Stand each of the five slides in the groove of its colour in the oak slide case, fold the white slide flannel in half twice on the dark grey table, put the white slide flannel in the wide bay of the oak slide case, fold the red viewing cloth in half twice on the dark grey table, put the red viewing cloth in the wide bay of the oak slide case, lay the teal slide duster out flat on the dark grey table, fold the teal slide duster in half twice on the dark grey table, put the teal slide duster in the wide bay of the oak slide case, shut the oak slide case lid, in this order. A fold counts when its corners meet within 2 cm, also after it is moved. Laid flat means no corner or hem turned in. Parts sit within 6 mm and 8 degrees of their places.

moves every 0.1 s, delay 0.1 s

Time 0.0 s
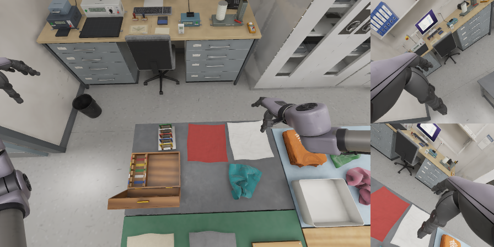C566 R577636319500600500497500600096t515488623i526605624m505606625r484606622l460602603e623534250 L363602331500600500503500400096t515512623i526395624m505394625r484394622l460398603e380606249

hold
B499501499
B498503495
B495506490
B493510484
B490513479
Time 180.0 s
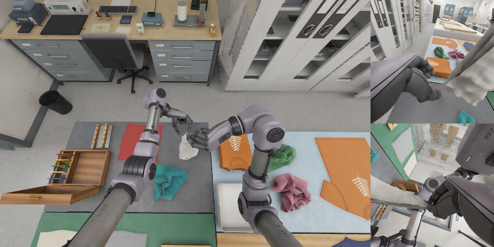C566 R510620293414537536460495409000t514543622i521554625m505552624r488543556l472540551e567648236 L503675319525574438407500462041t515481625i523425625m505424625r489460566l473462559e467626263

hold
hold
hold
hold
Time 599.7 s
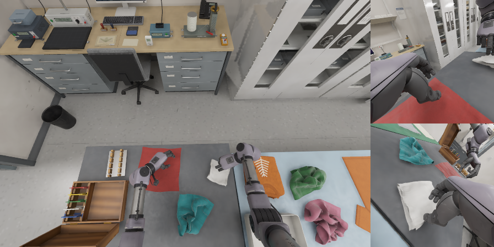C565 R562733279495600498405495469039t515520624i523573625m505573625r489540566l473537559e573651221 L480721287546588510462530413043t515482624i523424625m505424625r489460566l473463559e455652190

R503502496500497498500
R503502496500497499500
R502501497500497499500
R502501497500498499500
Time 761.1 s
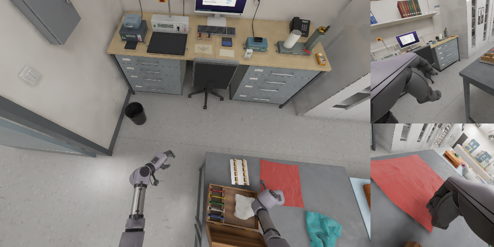C565 R632754243506600500600494502000t521544580i520545624m505543575r489540567l473537560e579649194 L475722289547588510461530413043t515482624i523424625m505424625r489460566l473463559e449652192

R491485496500499498500
R490486495500499498500
R488487494500499498500
R486491493500499498500
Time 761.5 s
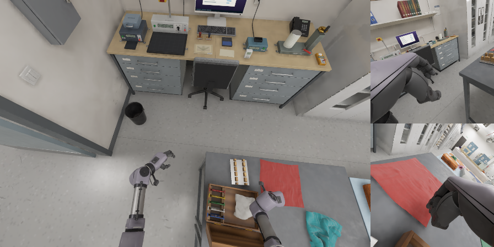C565 R628748241508600500600492504000t521544580i520545624m505543575r489540567l473537560e578647185 L475722289547588510461530413043t515482624i523424625m505424625r489460566l473463559e449652192

R484494494501499497500
R482496493
R480497492500500498500
R478498491500499497500
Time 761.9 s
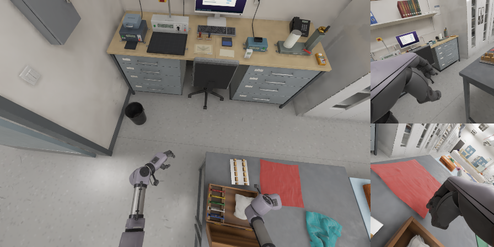C565 R620745238512599501599488505000t521544580i520545624m505543575r489540567l473537560e574646179 L475722289547588510461530413043t515482624i523424625m505424625r489460566l473463559e449652192

R476499491500499497500
R477500490500499498500
R478500491501499498500
R479502490500499497500
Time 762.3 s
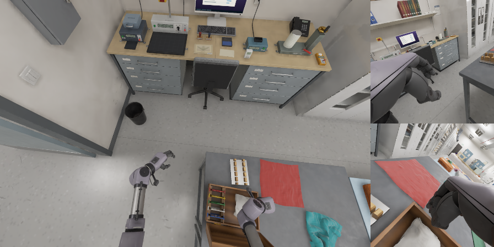C565 R611744234516599501599484506000t521544580i520545624m505543575r489540567l473537560e567646175 L475722289547588510461530413043t515482624i523424625m505424625r489460566l473463559e449652192

R480506489500499497500
R482510489500499498500
R484513489500499498500
R487514491
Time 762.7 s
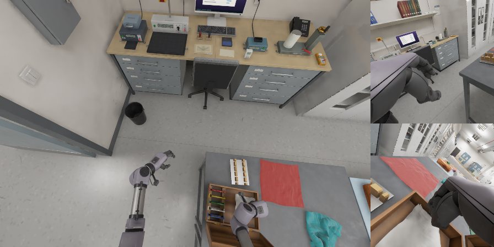C565 R603747230520598501598480508000t521544580i520545624m505543575r489540567l473537560e561646173 L475722289547588510461530413043t515482624i523424625m505424625r489460566l473463559e449652192

R489515492500499498500
R492515493500499498500
R494515495
R497514496500500499500
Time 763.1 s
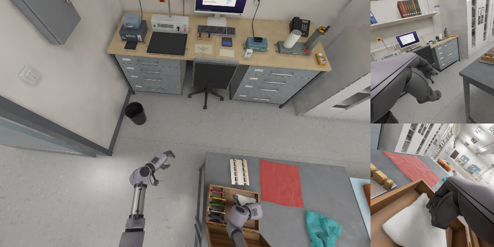C565 R598753227523597502597477509000t521544580i520545624m505543575r489540567l473537560e557647176 L475722289547588510461530413043t515482624i523424625m505424625r489460566l473463559e449652192

R498514497
R498511498500499499500
R499507498
R500506497500500500500
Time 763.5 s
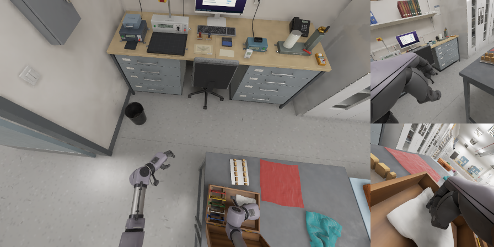C565 R598758226525597502596475509000t521544580i520545624m505543575r489540567l473537560e557649181 L475722289547588510461530413043t515482624i523424625m505424625r489460566l473463559e449653192

R499507496i500501500
R499507496
R498508496i500505502
R498508496
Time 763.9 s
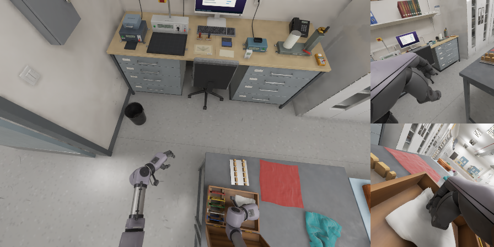C565 R598759226525597503596475509000t521543580i520543623m505543575r489540567l473537560e557650182 L475722289547588510461530413043t515482624i523424625m505424625r489460566l473463559e449653192

R498508496i501507502
Ri500506502
R498508496
Ri500505502
Ri501506502
Ri501507502
R498508496499502501500i501508503
